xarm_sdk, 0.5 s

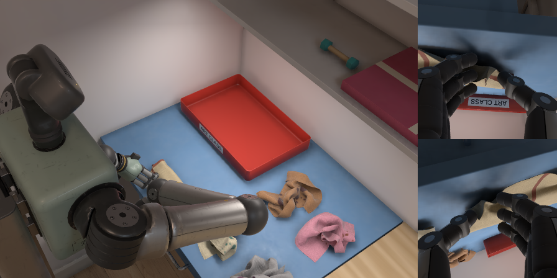R 361 31 35, 55 26 -80, -1 95 30, 26, tips 0 -23 145, 23 20 147, 0 21 147, -23 21 147. L 374 225 31, 60 -3 -80, 4 100 -1, 26, tips 0 23 145, 23 -22 147, 0 -21 146, -23 -21 146. Base. Camera -91 -763 1349, 41 55 -73, 81 -59 1
right.set_servo_cartesian([361.4, 31.5, 35.0, 159.0, 31.6, 169.3])
right.set_gripper_position(174)
right.move_thumb(0.0, -22.8, 144.8)
right.move_index(23.0, 20.5, 146.6)
right.move_middle(0.0, 20.6, 146.8)
right.move_ring(-23.0, 21.1, 146.6)
left.set_servo_cartesian([374.4, 224.8, 30.8, -179.6, 37.1, 177.9])
left.set_gripper_position(176)
left.move_thumb(0.0, 22.9, 144.7)
left.move_index(23.0, -21.8, 146.6)
left.move_middle(0.0, -20.9, 146.3)
left.move_ring(-23.0, -20.7, 146.5)
base.move(0.0, 0.0, 0.0)

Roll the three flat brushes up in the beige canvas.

right.set_servo_cartesian([360.4, 29.2, 34.3, 159.1, 31.6, 169.3])
right.set_gripper_position(177)
right.move_thumb(0.0, -23.7, 144.6)
right.move_index(23.0, 20.8, 146.7)
right.move_middle(0.0, 21.6, 146.7)
right.move_ring(-23.0, 21.2, 146.6)
left.set_servo_cartesian([373.5, 227.8, 29.9, -179.7, 37.1, 177.8])
left.set_gripper_position(177)
left.move_thumb(0.0, 23.3, 144.7)
left.move_index(23.0, -20.6, 146.7)
left.move_middle(0.0, -21.9, 146.4)
left.move_ring(-23.0, -20.9, 146.5)
